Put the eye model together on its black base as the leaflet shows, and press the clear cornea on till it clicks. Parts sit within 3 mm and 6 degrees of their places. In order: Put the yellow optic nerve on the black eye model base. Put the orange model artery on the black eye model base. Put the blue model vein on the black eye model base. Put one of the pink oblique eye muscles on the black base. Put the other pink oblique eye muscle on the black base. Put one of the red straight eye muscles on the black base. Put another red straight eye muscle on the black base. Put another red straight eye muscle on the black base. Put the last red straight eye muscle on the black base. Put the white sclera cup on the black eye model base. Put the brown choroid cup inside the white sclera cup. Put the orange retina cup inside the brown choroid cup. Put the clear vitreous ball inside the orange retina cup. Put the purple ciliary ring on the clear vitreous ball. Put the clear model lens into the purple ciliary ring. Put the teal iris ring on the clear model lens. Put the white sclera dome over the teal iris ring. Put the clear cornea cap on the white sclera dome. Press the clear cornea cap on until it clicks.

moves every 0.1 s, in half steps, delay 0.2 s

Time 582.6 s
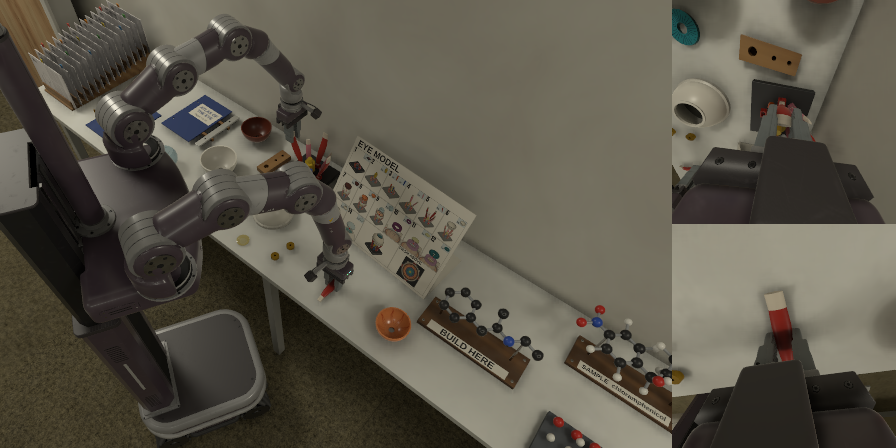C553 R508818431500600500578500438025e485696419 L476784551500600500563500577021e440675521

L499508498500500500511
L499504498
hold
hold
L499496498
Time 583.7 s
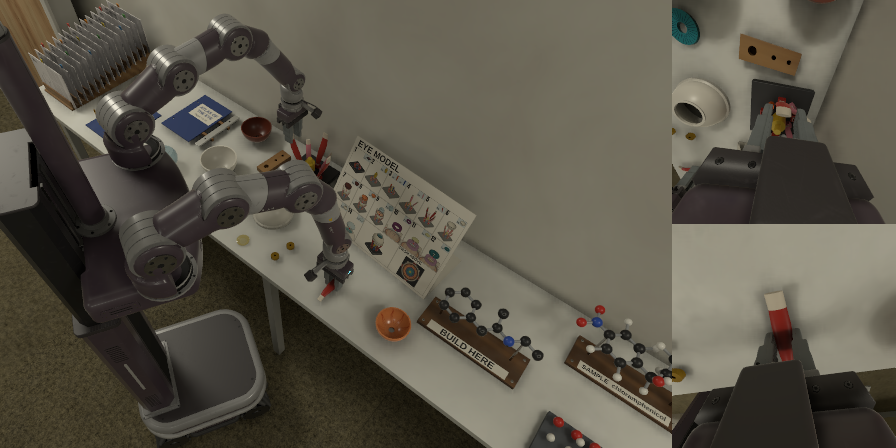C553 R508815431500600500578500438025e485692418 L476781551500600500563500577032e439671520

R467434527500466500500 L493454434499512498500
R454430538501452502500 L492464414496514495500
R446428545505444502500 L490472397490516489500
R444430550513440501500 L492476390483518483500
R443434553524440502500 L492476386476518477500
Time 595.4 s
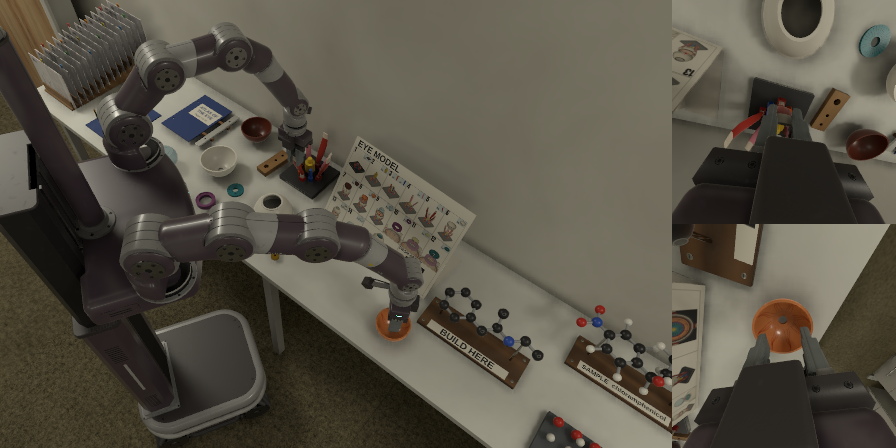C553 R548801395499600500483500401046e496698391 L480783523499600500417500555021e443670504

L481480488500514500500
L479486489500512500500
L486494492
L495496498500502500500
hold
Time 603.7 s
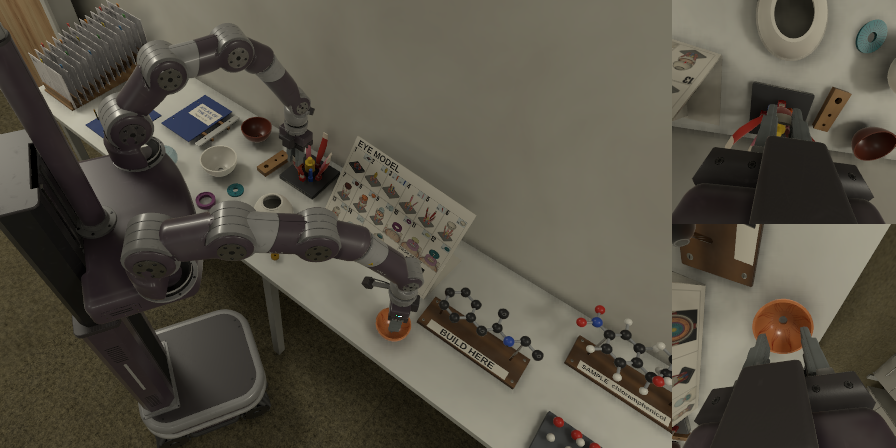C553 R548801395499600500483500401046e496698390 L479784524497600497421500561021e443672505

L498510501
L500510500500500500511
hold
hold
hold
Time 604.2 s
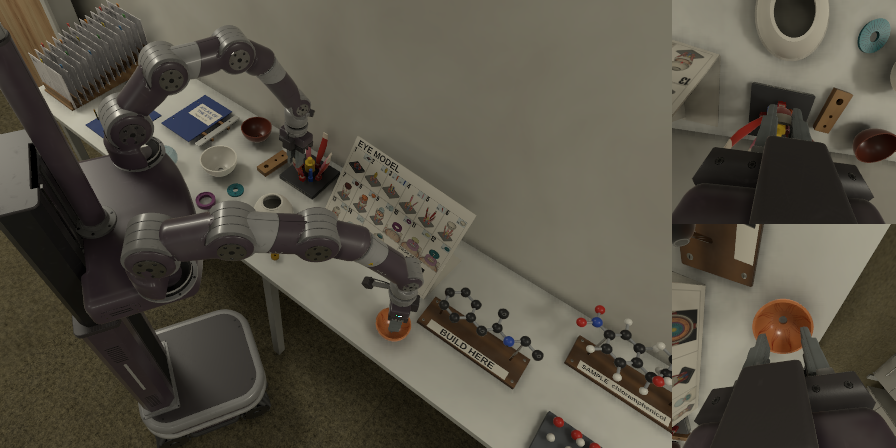C553 R548801395500600500483500401046e496698390 L480787524497600497421500561032e444674506

hold
L497490499
L497478499
L498462501
L496450501501496497503
L486452503503486497500
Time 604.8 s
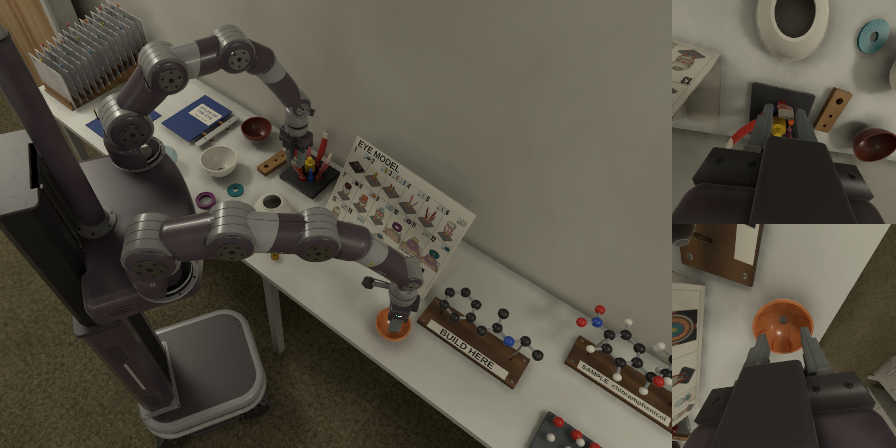C553 R548801395499600500483500401046e496698390 L480784524497600497421500561032e443670505

L477460506504474499505
L464480511504458499500
L452498514504442499505
L442510515502430499500
L438516516503426501504
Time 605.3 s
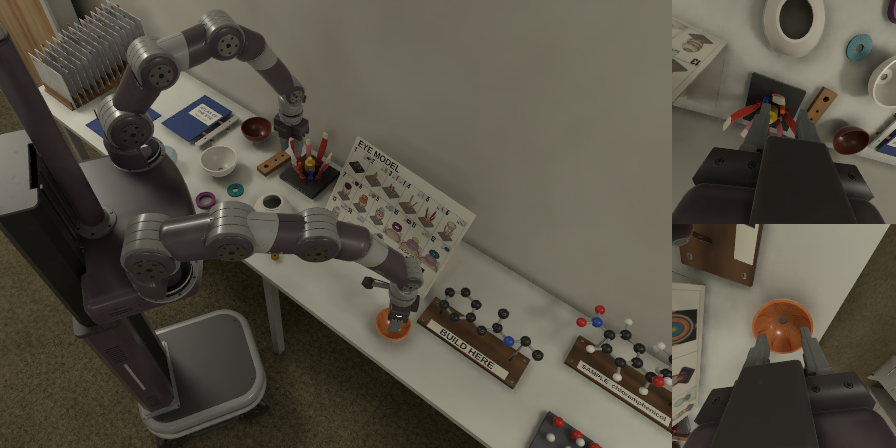C553 R548801395499600500483500401046e496698390 L474775526500600499408500540043e437662505

L438520516501424502500
L437520515500422500505
L435520515500422500500
L435522515501422502505
L436522517501424502500
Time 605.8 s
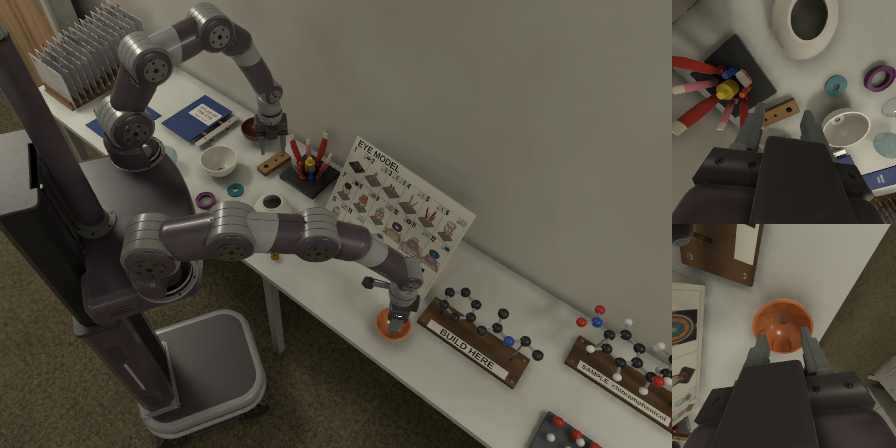C553 R548801395499600500483500401046e496698390 L458780530500600499404500472052e430661511

L436522517501422502505
L436520517501422502500
L437520515503424501504
L437520515503424501500
L437522515501424502503
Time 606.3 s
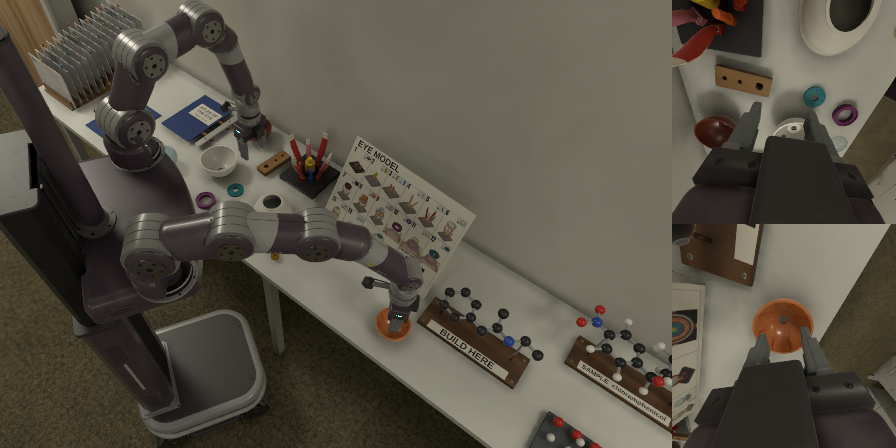C553 R548801396499600500483500401046e496698390 L442786536500600500446500416066e423664518

L438522516500424500500
L438520516500422500500
L438520516501422502500
L439520514501426502500
L445518514501432502500
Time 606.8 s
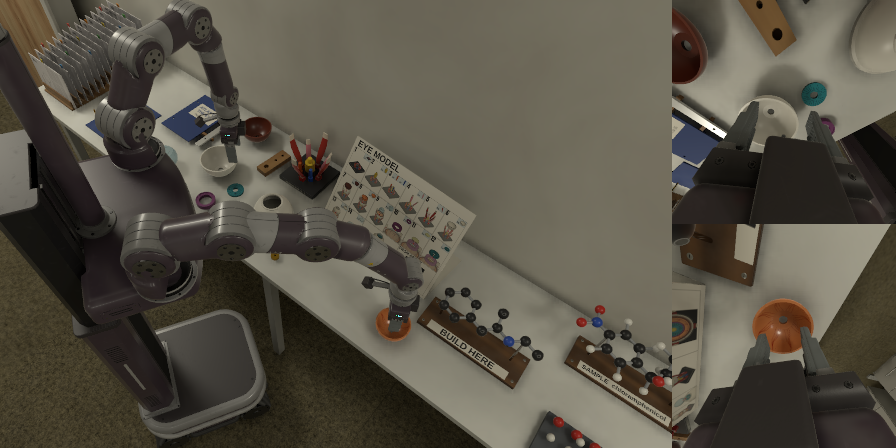C553 R548801396499600500483500401046e496698390 L426792540500600500514499401069e414668526

L451516512501440502500
L465512509502458499500
L476506505502474499500
L490502502500488500500
L496500500
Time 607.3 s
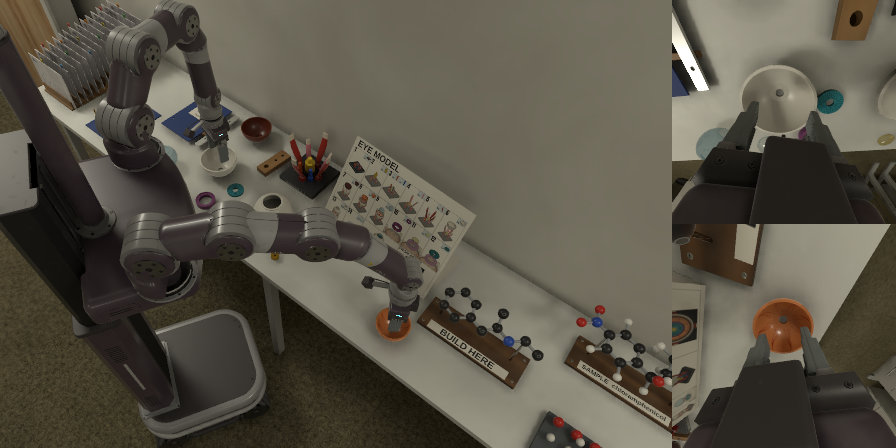C553 R548801396500600500483500401046e496698390 L413797544500600500562500421069e407671530

hold
L499498498500500500500
hold
hold
hold
hold
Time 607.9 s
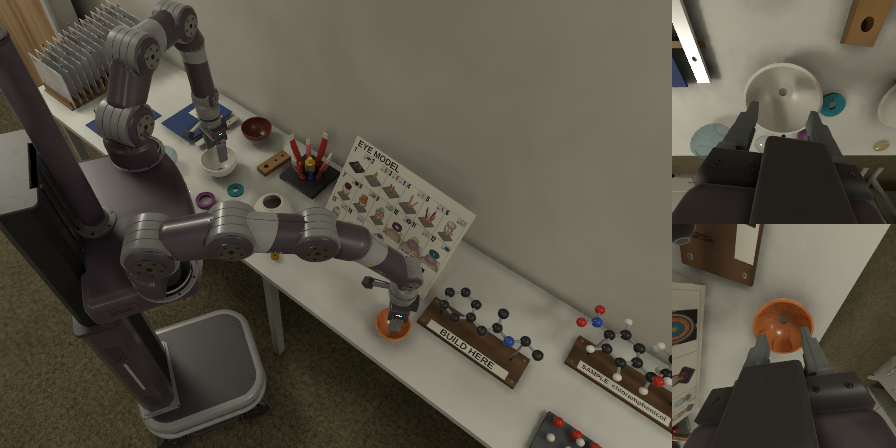C553 R548801396500600500483500401046e496698390 L413797544500600500564500423069e407671531

L497498499
hold
L497502499
L500508500
L499518503
L499526503
L498528501
L499524498
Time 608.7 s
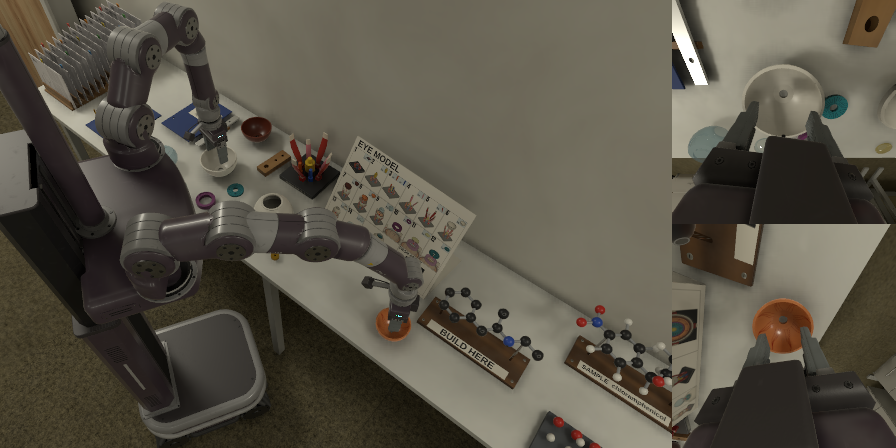C553 R548801396500600500483500401046e496698390 L413801545500600500564500423069e407675532

L499516498
L499508498500500500525
L498502501
hold
L497500499
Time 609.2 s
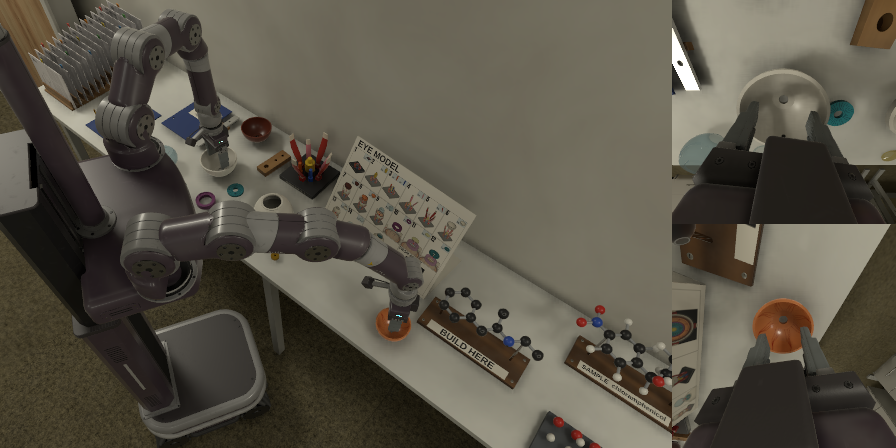C553 R548801396500600500483500401046e496698390 L413805545500600500564500423069e407679533

hold
hold
L499498498
hold
hold
hold
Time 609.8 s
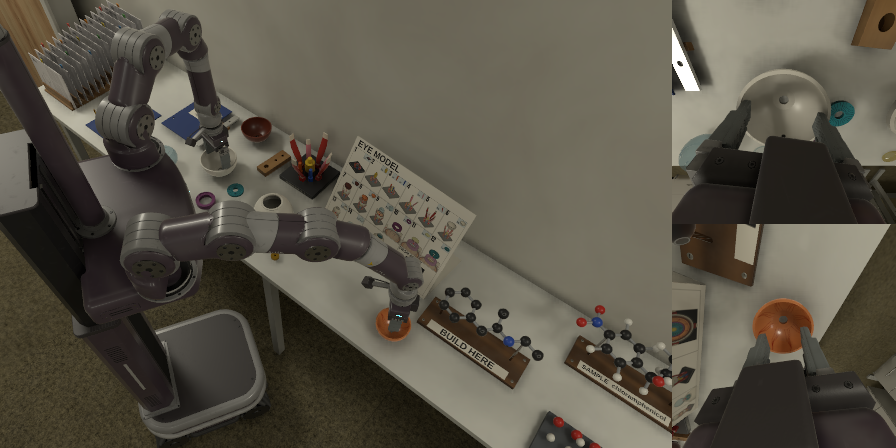C553 R548801396500600500483500401046e496698390 L413805545500600500564500423090e407679533

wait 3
L499498498
hold
hold
L499486498
L501474497
L510458498502494499500
L522446501500484500500
L543436506500470500500
L560434508501458502500
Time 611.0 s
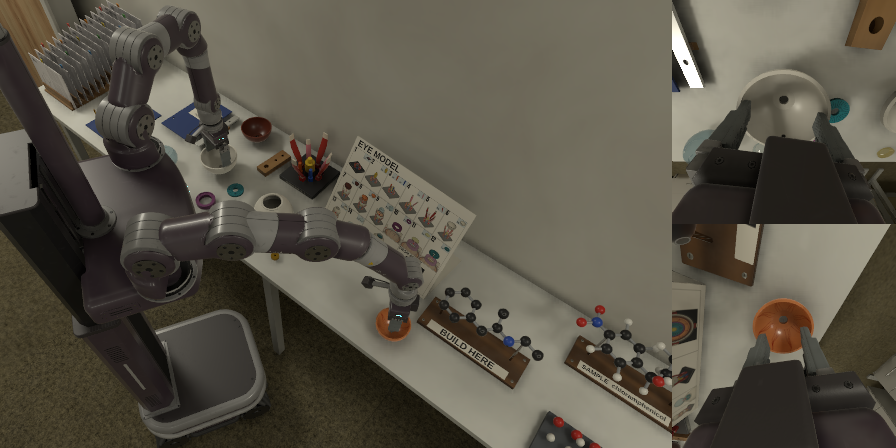C553 R548801396500600500483500401046e496698390 L414799544500600500567500425090e408672530

L571438508501450502500
L580442509500446500500
L583442510500444500500
L584442509500442500500
L585442511502442499500
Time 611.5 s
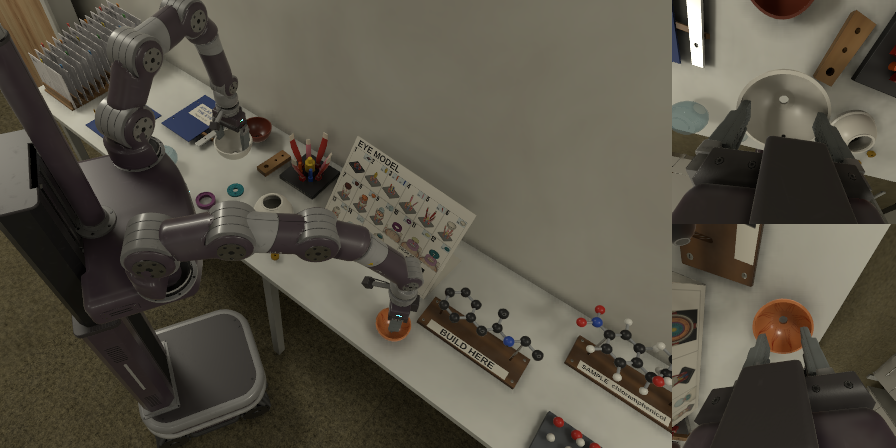C553 R548801396500600500483500401046e496698390 L432783546499600500591501459090e417661522

L585444511501442497500
L584448509499442498500
L586452509500440500500
L591460511502438499500
L591472511502438499500
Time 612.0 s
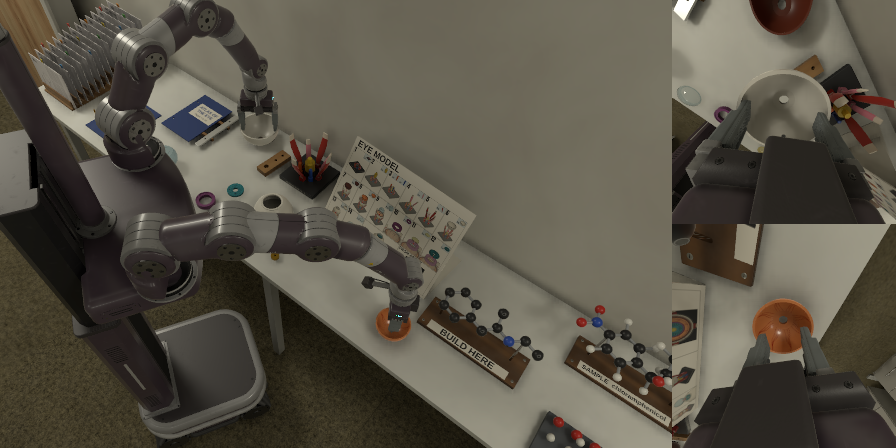C553 R548801396500600500483500401046e496698390 L455769548499600500599501511090e426657516

L586484509501442497500
L573492507501450497500
L553496506501462497500
L532496505500476500500
L513498501500488500500
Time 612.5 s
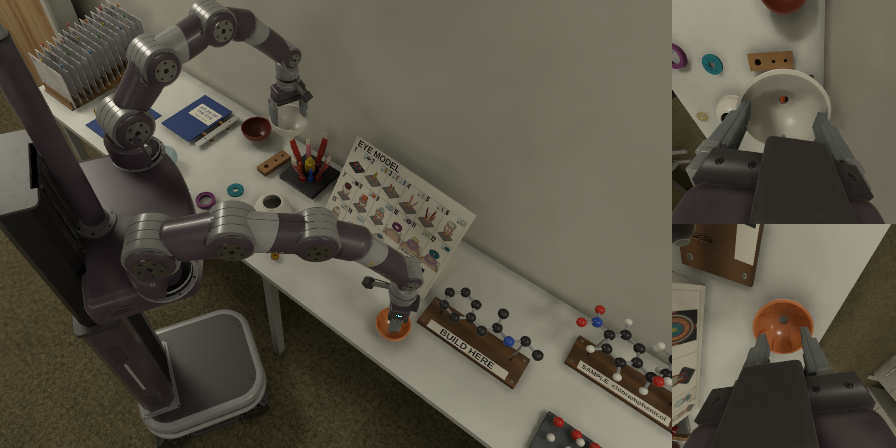C553 R548801396500600500483500401046e496698390 L477764550499600500581500558090e435664515

hold
hold
hold
hold
hold
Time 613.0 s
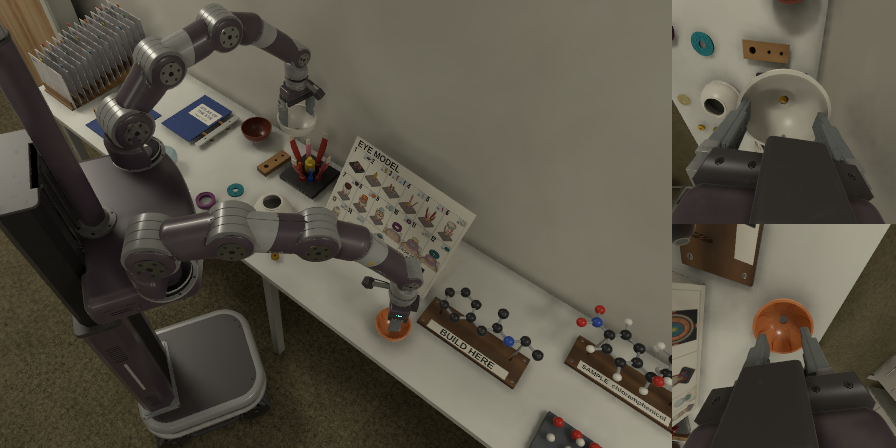C553 R548801396500600500483500401046e496698390 L480764551499600500576501564090e436666515

hold
L498496501
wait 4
L497498499
hold
hold
L507504489
L517510477
L530518466
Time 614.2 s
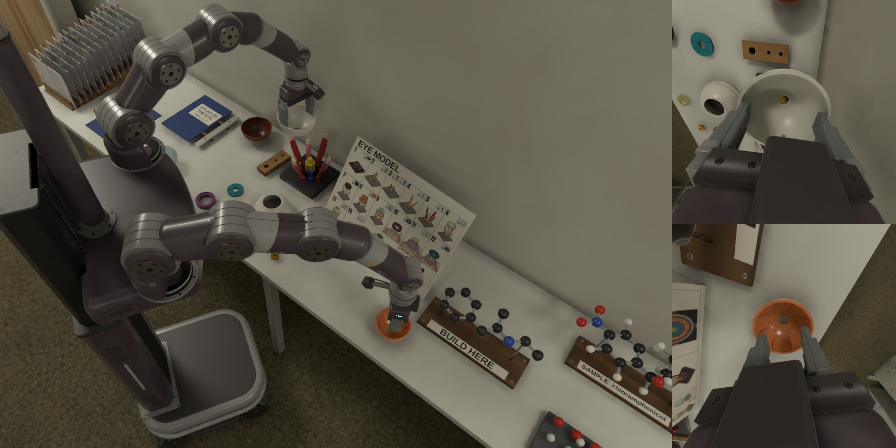C553 R548801396500600500483500401046e496698390 L480764550499600500577501564090e436666515

L538524458
L536534459
L527542464
L519544476
L510540486
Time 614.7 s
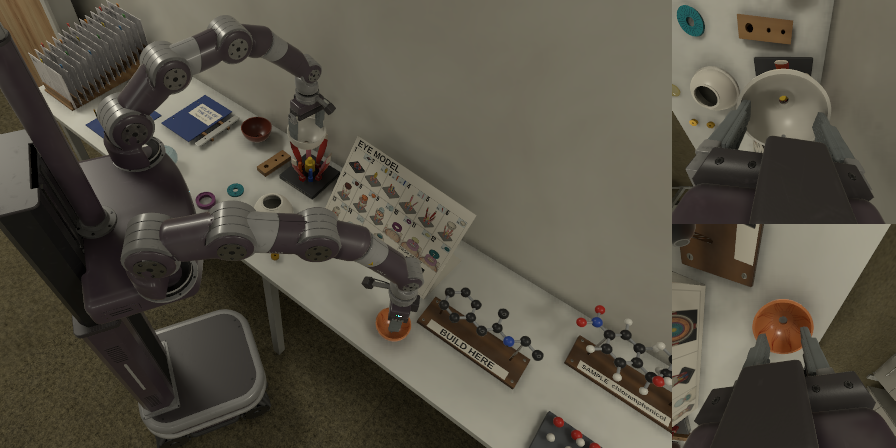C553 R548801395500600500483500401046e496698390 L489772541499600500577501564090e443672511

L504532492
L499526496
L497520499
L497514499
L498508501
